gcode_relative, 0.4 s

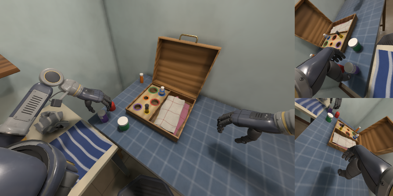R 337 -246 163, -1 0 -100, 57 82 0, 41, tips 15 19 124, 21 75 125, 4 75 125, -13 75 122, -27 78 109. L 392 322 98, 0 0 -100, -41 91 0, 58, tips 15 -10 125, 21 -83 126, 4 -84 125, -13 -84 121, -28 -86 110. Base. Head 11 46. Camera 111 16 532, 68 14 -72, 20 -98 0

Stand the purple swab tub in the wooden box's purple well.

T1 G91 G1 X0.0 Y0.0 Z0.0 A0.0 B0.0 C0.0 S41.3
T2 G91 G1 X-0.3 Y0.0 Z-19.8 A0.0 B0.0 C0.0 S58.1
